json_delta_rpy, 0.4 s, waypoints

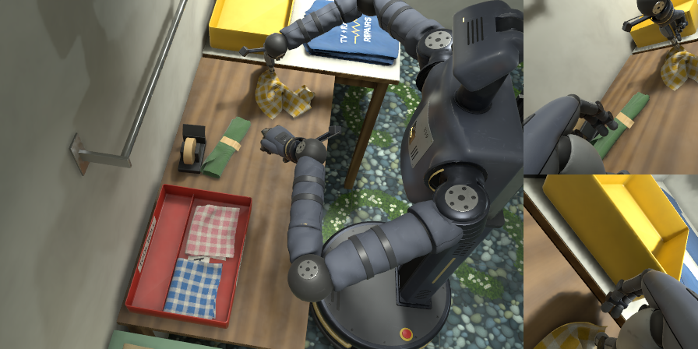R 508 -515 819, -11 -2 -99, 21 -98 0, 25, tips 15 28 124, 23 67 125, 6 69 125, -10 40 65, -21 39 58. L 450 -59 961, 9 -20 -98, -69 69 -21, 51, tips 15 -14 124, 24 -80 126, 6 -80 125, -10 -40 66, -21 -39 59. Base. Camera 445 766 2099, 3 -54 -84, -99 -11 3

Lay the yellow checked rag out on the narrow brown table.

{"right": {"position": {"x": -0.1, "y": 1.4, "z": -18.2}, "rotation": {"roll": 0.0, "pitch": -0.1, "yaw": 0.0}, "grip": 0.30, "thumb": {"thumb_x": 0.0, "thumb_y": -3.8, "thumb_z": 0.5}, "index": {"index_x": 0.5, "index_y": 0.9, "index_z": 0.1}, "middle": {"middle_x": 0.0, "middle_y": 0.0, "middle_z": 1.0}, "ring": {"ring_x": 0.0, "ring_y": 0.1, "ring_z": 1.8}, "little": {"little_x": 0.4, "little_y": 0.0, "little_z": 1.8}}, "left": {"thumb": {"thumb_x": 0.1, "thumb_y": -0.5, "thumb_z": 0.0}, "index": {"index_x": 0.0, "index_y": -0.2, "index_z": 0.0}, "middle": {"middle_x": 0.0, "middle_y": 0.3, "middle_z": 0.0}, "ring": {"ring_x": 0.0, "ring_y": 0.1, "ring_z": -0.1}, "little": {"little_x": 0.7, "little_y": -0.1, "little_z": -0.5}}}
